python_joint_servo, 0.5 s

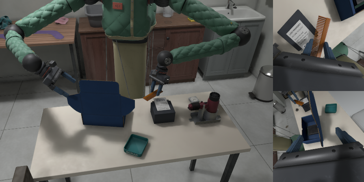R joints 49 56 -54 106 -71 64 -56, 733 -212 261, -1 77 -64, 100 0 -2, 110. L joints 47 64 -74 133 -127 70 28, 554 221 129, 23 -21 -95, -65 -76 1, 36. Torso joints 811. Base. Camera 1678 204 964, -80 -7 -60, -9 100 0
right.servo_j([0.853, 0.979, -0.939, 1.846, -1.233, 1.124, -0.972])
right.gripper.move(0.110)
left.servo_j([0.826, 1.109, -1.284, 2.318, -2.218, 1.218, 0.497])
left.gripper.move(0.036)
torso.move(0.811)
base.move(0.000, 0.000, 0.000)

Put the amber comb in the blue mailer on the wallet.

right.servo_j([0.854, 0.981, -0.938, 1.849, -1.232, 1.124, -0.970])
left.servo_j([0.935, 0.857, -1.346, 2.209, -2.139, 1.289, 0.249])
left.gripper.move(0.028)
torso.move(0.809)
